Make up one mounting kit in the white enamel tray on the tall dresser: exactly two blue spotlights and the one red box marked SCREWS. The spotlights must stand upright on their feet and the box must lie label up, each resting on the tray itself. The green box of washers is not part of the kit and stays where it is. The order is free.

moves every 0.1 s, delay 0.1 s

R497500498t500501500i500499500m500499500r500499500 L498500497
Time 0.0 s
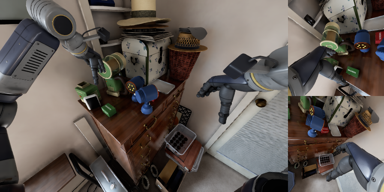C538 R556556312499600501494499600096t515488623i521606624m504606625r487607622l472604602e614549276 L451549358500600501508501400096t515512623i521394624m504394625r487393622l472396602e393546296

R495501504500498501500t500509501i500491501m500491500r500491500l500493504e508523487 L498501499500500500500
R492504511500496502500t500511501i500487501m500488500r500488500l500491505e509522483 L498502499
R488509521500493503500t500513501i500487501m500488500r500488500l501491504e509520480
R483513531499490505500t500506500i500495500m500495500r500495500l501496502e510520480
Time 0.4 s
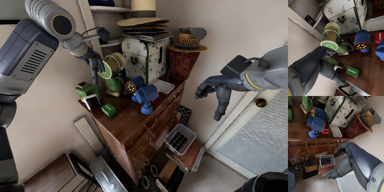C538 R555557316497600500489500599084t515497624i521595625m504597625r487597622l472597606e615550275 L451549358500600502509502400096t515512623i521394624m504394625r487393622l472396602e392546296

R481515537499488507500t500505500i500497500m500495500r500495500l500498501e507525490
R480516541500487507500t500508500i500497500m500498500r500497500l500498501e504535504
R479517542500486507500t500501500i500499500m500497500l500499501
R479518543500486507500l500498501
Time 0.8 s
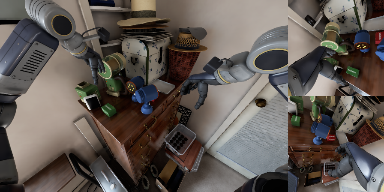C538 R546565335486599496469499595069t515506624i521589626m504591625r488591622l472593608e614556281 L451549358500600502509502400096t515512623i521394624m504394625r487393622l472396602e392546296

R479518543500487507500t500497500
R479518542500487507500
R479518541500487507500 L498501498
R479519541500486507500
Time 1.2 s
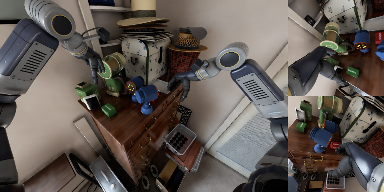C538 R539571351478597492453496588072t515503624i521590626m504590625r488591622l472592608e609564290 L451549358500600501509501400096t515512623i521394624m504394625r487393622l472396602e392546295

R479519542500486507500
R479519542500487507500
R479518542500487508500
R479518542499487507500
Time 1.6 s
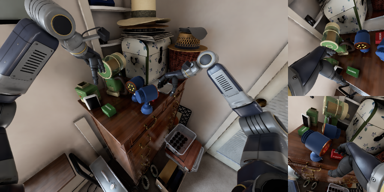C538 R530580372469594485434490575072t515503624i521590626m504590625r488591622l472592608e594574305 L451549358500600502509502400096t515512623i521394624m504394625r487393622l472396602e392546295

R480517540500487507500
R481516538500487507500e466495522
R484513530500490505500e469489519
R488509520501493503500
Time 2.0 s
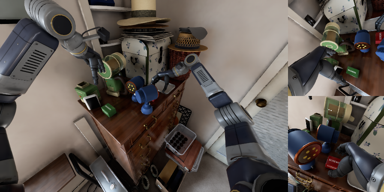C538 R523587387464591478424485563072t515503624i521590626m504590625r488591622l472592608e581574314 L451549357500600501509502400096t515512623i521394624m504394625r487393622l472396602e392546295

R492505510501496502500
hold
hold
hold
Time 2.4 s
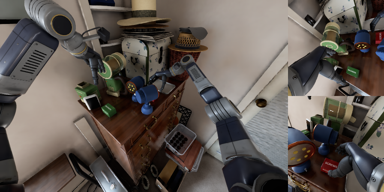C538 R521588392463590477421483558072t515503624i521590626m504590625r488591622l472592608e573571319 L451549357500600501509501400096t515512623i521394624m504394625r487393622l472396602e393546295

R499502497
R497507497
R495513496
R494520495
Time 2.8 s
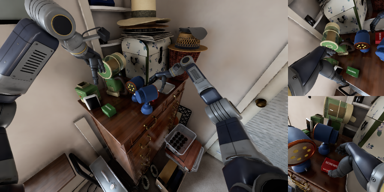C538 R520590391463590477421482559072t515503624i521590626m504590625r488591622l472592608e573572318 L451549357500600501509501400096t515512623i521394624m504394625r487393622l472396602e393546295

R494524495
R495523495
R495520495
R495517496
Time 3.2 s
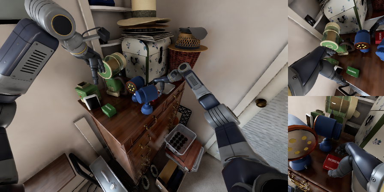C538 R519600390463590477421482559072t515503624i521590626m504590625r488591622l472592608e574578317 L451549357500600501509501400096t515512623i521394624m504394625r487393622l472396602e393546295

R496513496
R497507497
R498502498
hold
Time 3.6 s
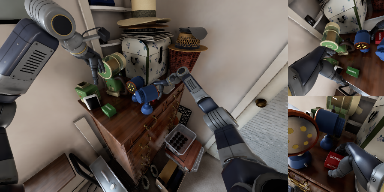C538 R518604390463590477421483559072t515503624i521590626m504590625r488591622l472592608e574582316 L451549357500600501509501400096t515512623i521394624m504394625r487393622l472396602e393546295

Rt500504500i500497500m500496500r500496500l500496501
Rt500512500i500489500m500488500r500488500l500488501
Rt500512500i500489500m500488500r500488500l500488501
Rt500511500i500489500m500488500r500488500l500489500
Rt500509500i500495500m500495500r500495500l500497500
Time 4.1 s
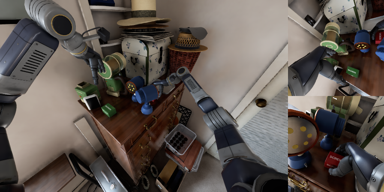C538 R518604390463590477421483559054t515512624i521581626m504581625r488581622l472581610e574582316 L451549357500600501509501400096t515512623i521394624m504394625r487393622l472396602e393546295

Rt500498500i500498500m500495500r500495500l500496500
Rt500503499i500498499m500499499r500496500
Rt500508499i500495499m500498499
R499499497t500516498i500493499r500499500
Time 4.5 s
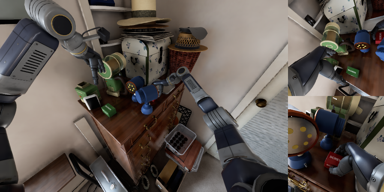C538 R518604390463590477421483559048t515513625i521578625m504576626r488575622l472576610e574582316 L451549357500600501509501400096t515512623i521394624m504394625r487393622l472396602e393546295

R499492497t500515498m500498499r500499500
R498484498t500516497i500492499m500495499r500498499l500497500e506488501
R498480498500499500500t500515498i500491499e505484502
R499482498l501500500
